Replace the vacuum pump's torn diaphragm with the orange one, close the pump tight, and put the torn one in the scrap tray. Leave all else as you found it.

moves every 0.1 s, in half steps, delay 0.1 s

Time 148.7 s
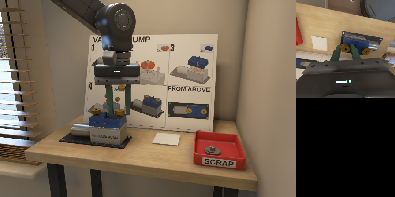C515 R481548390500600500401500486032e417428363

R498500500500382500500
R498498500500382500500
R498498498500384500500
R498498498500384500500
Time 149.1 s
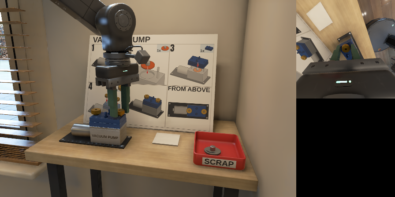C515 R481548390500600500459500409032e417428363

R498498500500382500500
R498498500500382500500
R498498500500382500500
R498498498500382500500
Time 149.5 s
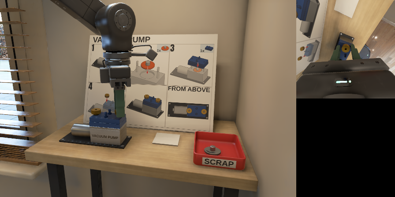C515 R481548390500600500545500411032e417428363

R498498498500384500500
R498500500500384500500
R500500500500382500500
R500498500500382500500
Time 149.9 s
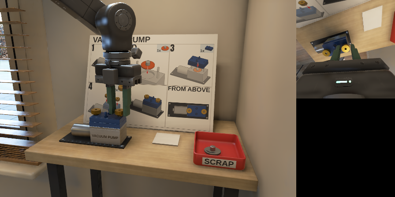C515 R481548390500600500598500480032e417428363

R498498498500384500500
R498498500500384498500
R498498500500382498500
R498498500500382500500
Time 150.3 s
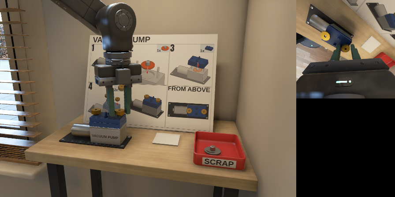C515 R481548390500600500577500564032e417428363

R498498498500384500500
R498500498500394500500
R498498500500410500468
R498498500500446500500
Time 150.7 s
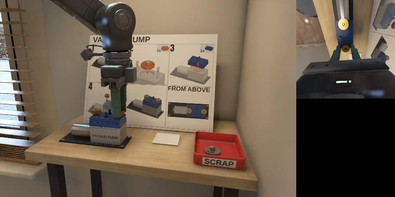C515 R481548390500600500504500600032e417428363

hold
R498498500500498500500
hold
hold
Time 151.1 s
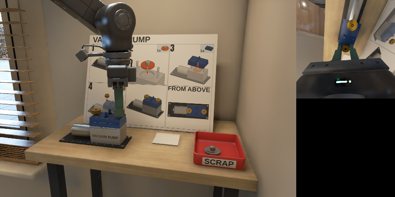C515 R481548390500600500489500599024e417428363

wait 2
R498498500500538500500
R498500500500580500500
R498500500500602500500
R498498500500612500500
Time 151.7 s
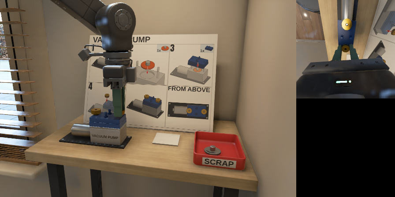C515 R481548390500600500528500596024e417428363

R498500500500616500500
R498500500500618500500
R498500500500618500500
R498500500500618500500
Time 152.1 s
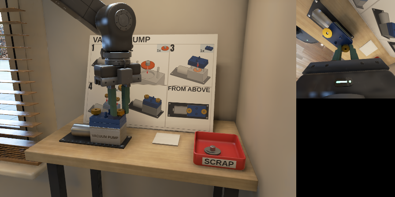C515 R481548390500600500587500549024e417428363

R498500500500616500500
R498498500500616500500
R498498500500618500500
R498500500500618500500
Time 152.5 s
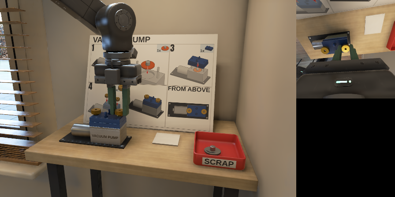C515 R481548390500600500588500453024e417428363

R498500500500618500500
R498500500500618500500
R498500500500616500500
R498500500500616500500
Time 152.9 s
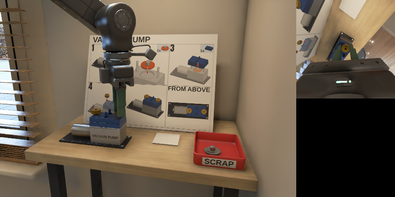C515 R481548390500600500518500402024e417428363

R498500500500618500500
R498498500500618500500
R498500500500618500500
R498500500500618500500
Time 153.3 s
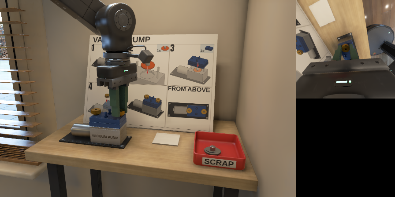C515 R481548390500600500443500418024e417428363

R498500500500618500500
R498500500500616500500
R498500500500606500500
R498498500500590500510
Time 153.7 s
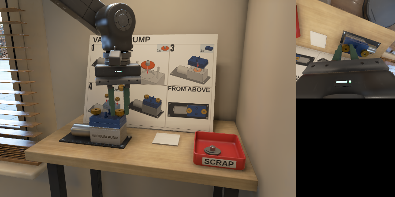C515 R481548390500600500400500493024e417428363

R498498500500554500508
hold
R498498500500502500500
hold
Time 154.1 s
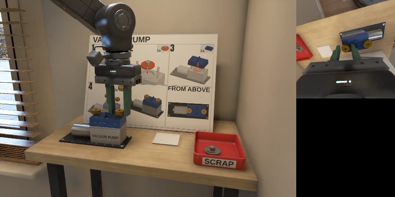C515 R481548390500600500407500536034e417428363

hold
hold
hold
R498500498500462500500
R498500498500420500500
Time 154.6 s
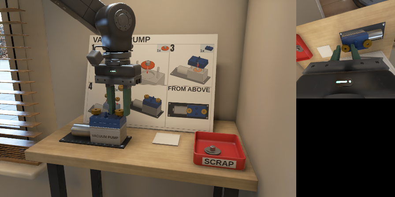C515 R481548390500600500403500524032e417428363

R498498500500398500500
R498498500500388500500
R500498500500384500500
R500500498500382500500
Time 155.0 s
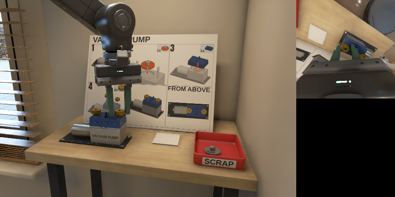C515 R481548390500600500416500445032e417428363

R498500498500382500500
R498498500500384500500
R498498500500384500500
R498498500500382500500
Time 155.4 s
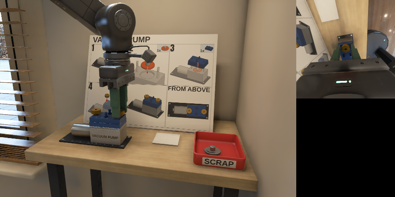C515 R481548390500600500491500400032e417428363

R498498500500382500500
R498498500500382500500
R498500498500382500500
R498500498500384500500
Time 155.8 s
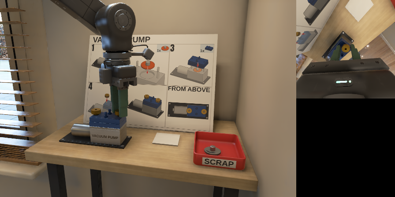C515 R481548390500600500572500431032e417428363

R498498500500384500500
R498498500500382500500
R498498500500382500500
R500498500500382498500
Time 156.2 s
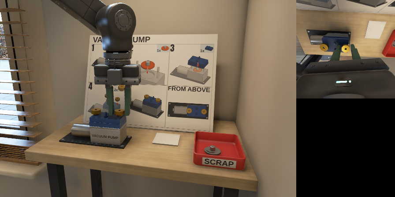C515 R481548390499600500599501513032e417428363

R500498500500382498500
R498498498500384500500
R498500498500384500500
R498500500500384500500
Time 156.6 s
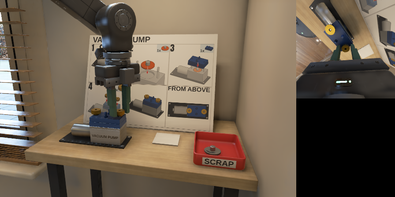C515 R481548390500600500552500586032e417428363

R498498500500392500500
R498498500500410498468
R498498500500448498500
R498498500500482500500
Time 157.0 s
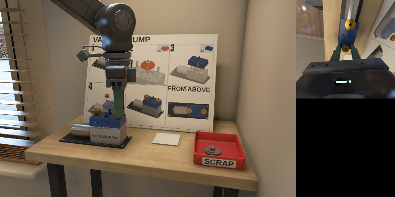C515 R481548390500600500490500599025e417428363

hold
hold
hold
R498498500500540500500
R498498500500580500500
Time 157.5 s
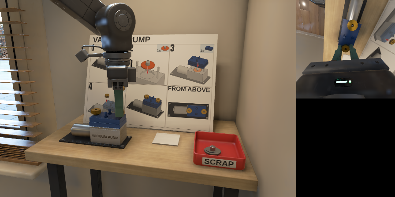C515 R481548390500600500492500600024e417428363

R498498500500602500500
R498498500500612500500
R498498500500616500500
R498498500500618500500
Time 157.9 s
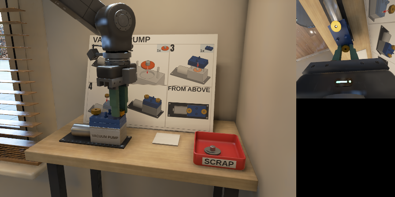C515 R481548390500600500566500575024e417428363

R498498500500618500500
R498498500500616500500
R498498500500616500500
R498498500500618500500
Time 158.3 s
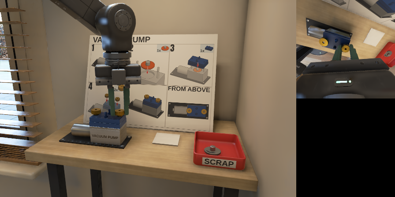C515 R481548390500600500600500507024e417428363

R498498500500618500500
R498498500500618500500
R498498500500618500500
R498498500500618500500
